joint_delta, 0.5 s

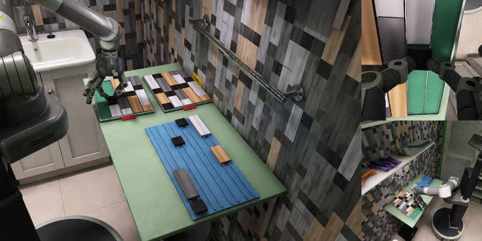R joints -73 61 -66 121 53 72 150, 466 163 58, -7 3 -100, -90 44 8, 17, tips 0 -22 177, 30 94 176, 0 18 179, -30 100 175. Torso joints 825. Base. Camera -162 -827 818, 58 53 -62, 70 -72 3

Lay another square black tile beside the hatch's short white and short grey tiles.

R512505512495510500492485t500513495i500500500m500482492r500501499 B500500500
